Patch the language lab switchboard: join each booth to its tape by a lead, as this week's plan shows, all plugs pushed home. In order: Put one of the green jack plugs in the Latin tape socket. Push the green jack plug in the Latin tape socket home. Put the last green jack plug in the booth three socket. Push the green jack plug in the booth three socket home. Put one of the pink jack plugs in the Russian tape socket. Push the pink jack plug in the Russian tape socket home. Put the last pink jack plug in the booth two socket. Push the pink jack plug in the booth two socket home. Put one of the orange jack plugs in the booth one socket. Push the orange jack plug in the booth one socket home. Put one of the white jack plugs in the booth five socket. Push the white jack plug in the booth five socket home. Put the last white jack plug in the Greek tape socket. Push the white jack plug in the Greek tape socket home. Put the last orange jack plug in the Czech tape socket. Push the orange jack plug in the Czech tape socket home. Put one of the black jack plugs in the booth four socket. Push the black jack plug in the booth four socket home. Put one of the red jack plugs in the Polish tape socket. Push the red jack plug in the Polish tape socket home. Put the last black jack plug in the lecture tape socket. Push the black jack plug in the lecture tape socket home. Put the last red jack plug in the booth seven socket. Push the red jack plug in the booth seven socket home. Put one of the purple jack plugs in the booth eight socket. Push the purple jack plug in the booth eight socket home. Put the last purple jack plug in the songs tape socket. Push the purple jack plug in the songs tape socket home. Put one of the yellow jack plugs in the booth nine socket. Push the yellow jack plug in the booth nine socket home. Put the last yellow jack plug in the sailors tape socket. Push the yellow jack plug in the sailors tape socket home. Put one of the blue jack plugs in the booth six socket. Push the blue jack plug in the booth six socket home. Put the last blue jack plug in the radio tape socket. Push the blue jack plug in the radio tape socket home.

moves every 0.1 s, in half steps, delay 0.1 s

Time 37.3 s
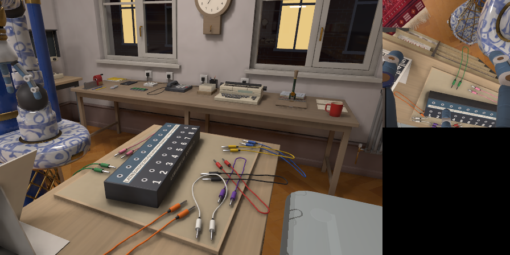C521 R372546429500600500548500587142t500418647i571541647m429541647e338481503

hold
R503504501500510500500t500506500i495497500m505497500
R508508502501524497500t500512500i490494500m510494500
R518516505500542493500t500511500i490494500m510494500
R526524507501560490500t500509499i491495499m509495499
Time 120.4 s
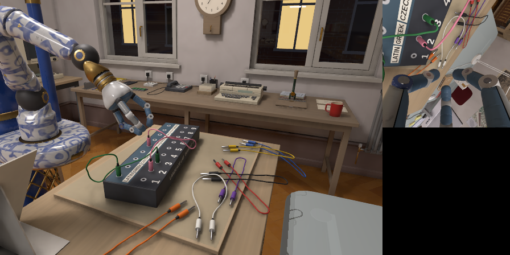C521 R469564418564573476568431474025t500479647i518510646m482510646e353495452

hold
hold
hold
B505498500
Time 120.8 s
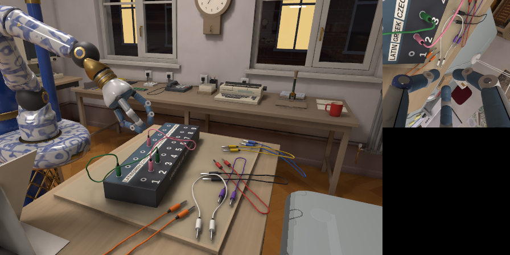C521 R469563418564573475568431474025t500479647i518510646m482510646e353495452

B514494500
B524491500
B532488499
B536486499
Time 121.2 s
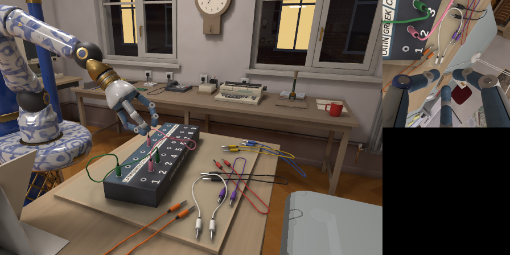C521 R474563412564572475568431474025t500479647i518510646m482510646e357495447

B537485500
B536486500
B532488500
B524490499
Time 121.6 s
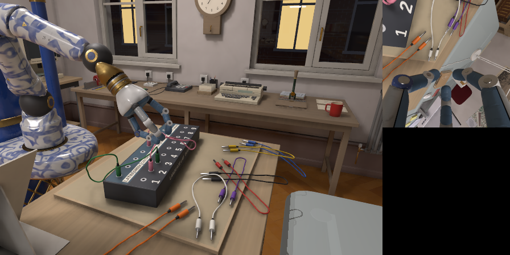C521 R486564397564573475568431474025t500479647i518510646m482510646e370495431

B515494499
R497498502
hold
hold
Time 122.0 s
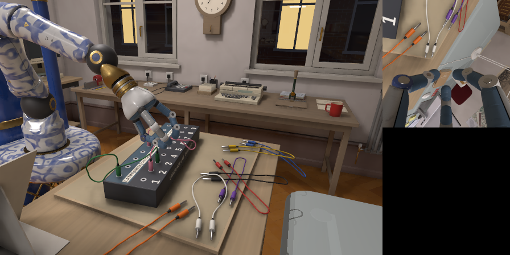C521 R489564394564573475568431474025t500479647i518510646m482510646e372495428

hold
hold
hold
R500500500502502499500
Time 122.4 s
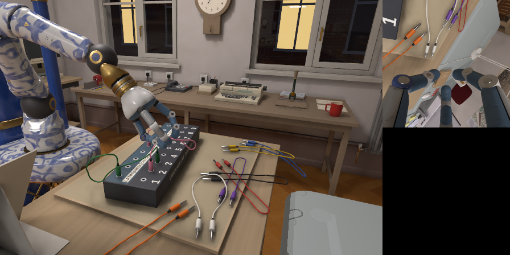C521 R488564394564573475568431474025t500479647i518510646m482510646e372495428

R501502497511508498500
R500504493522514497500
R501508487539524498500
R503512483553534496500
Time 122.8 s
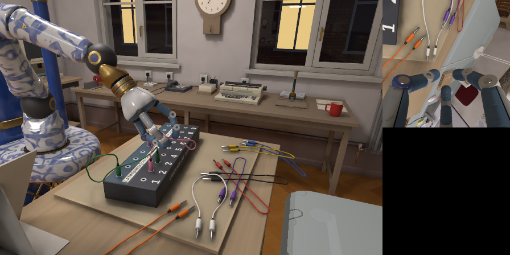C521 R488564393563575481562436455025t500479647i518510646m482510646e372497424

R504514481558542497500
R504514481560544501500
R502516482562546502500
R504516481561548505500
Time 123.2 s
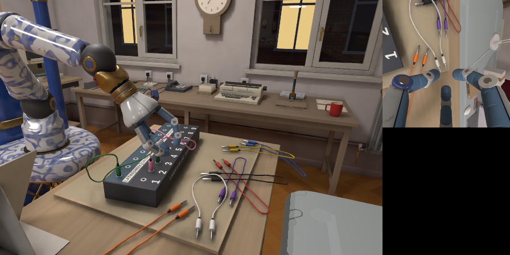C521 R489567390560580494544461419025t500479647i518510646m482510646e375502419

R503514479559548509500e526536471
R504514481558548512500
R504514481558548514500
R504514481555548518500
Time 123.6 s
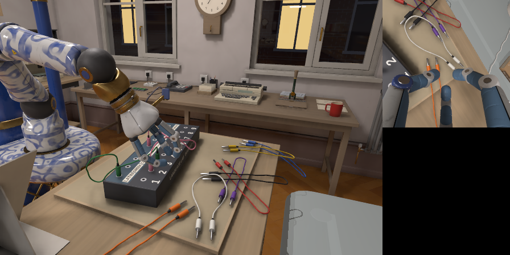C521 R490571386554583510511506401025t500479647i518510646m482510646e380510413

R504516481555548521500
R504518481552548523500
R503528483544544523500
R503540486538538521500
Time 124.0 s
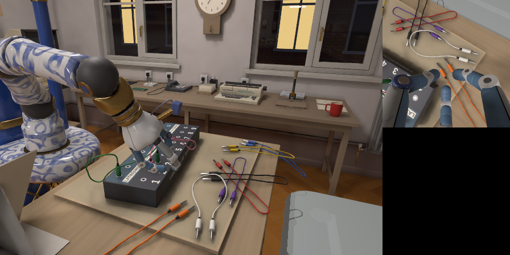C521 R490574382547584526472543414025t500479647i518510646m482510646e390518409

R502558489528530517500
R502574492522522514500
R501584494518516512500e513552479
R500586493514514510500
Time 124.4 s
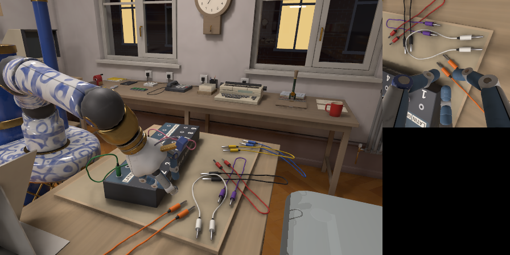C521 R491591380542583536448554434025t500479647i518510646m482510646e398531405

R500580493511514509500
R501570497509510506500
R501550497505506504500
R499528498
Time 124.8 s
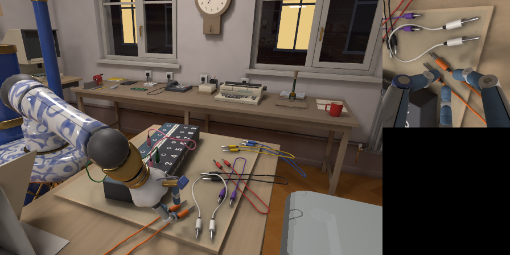C521 R491606379541583539440556442025t500479647i518510646m482510646e400540402

R500512500501502502500
R500504500
hold
hold
